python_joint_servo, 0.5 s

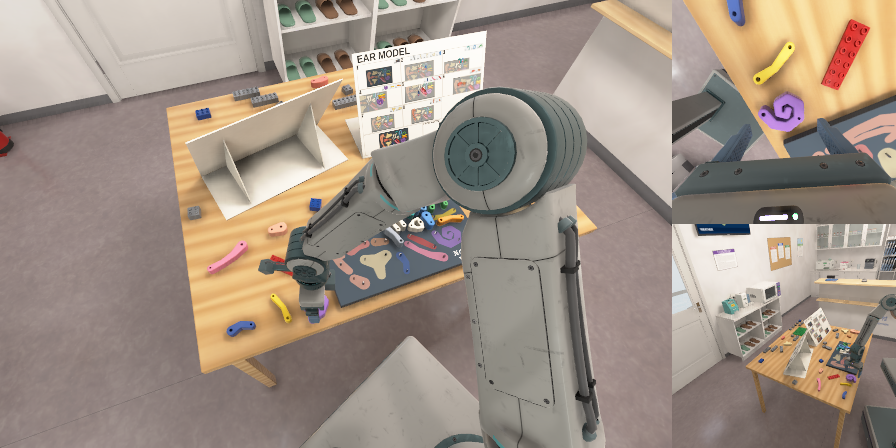R joints -55 46 35 121 -55 31 -6, 106 422 68, 0 0 -100, 67 74 0, 94. Torso joints 521. Base. Head 48 58. Camera -31 202 788, 35 39 -85, 74 -67 0
arm.servo_j([-0.952, 0.810, 0.619, 2.106, -0.965, 0.543, -0.102])
arm.gripper.move(0.094)
torso.move(0.521)
base.move(0.000, 0.000, 0.000)
head.move(0.837, 1.013)

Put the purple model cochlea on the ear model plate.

arm.servo_j([-0.982, 0.831, 0.594, 2.099, -0.988, 0.525, -0.073])
head.move(0.835, 1.013)
